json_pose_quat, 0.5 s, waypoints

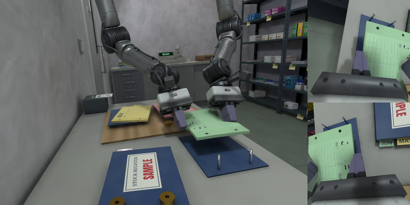R 369 24 914, 63 16 -76, 11 -99 -12, 0. L 353 175 911, 65 -2 -76, 10 -99 12, 0. Base. Camera 877 -81 1119, -97 5 -25, 7 99 -7
{"right": {"position": [0.369, 0.024, 0.914], "rotation": [0.074, -0.937, -0.031, -0.340], "gripper": 0.000}, "left": {"position": [0.353, 0.175, 0.911], "rotation": [0.038, 0.935, 0.069, 0.346], "gripper": 0.000}, "base": [0.000, 0.000, 0.000]}

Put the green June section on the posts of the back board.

{"right": {"position": [0.382, 0.025, 0.910], "rotation": [0.075, -0.937, -0.032, -0.339]}, "left": {"position": [0.366, 0.175, 0.908], "rotation": [0.039, 0.935, 0.070, 0.345]}}
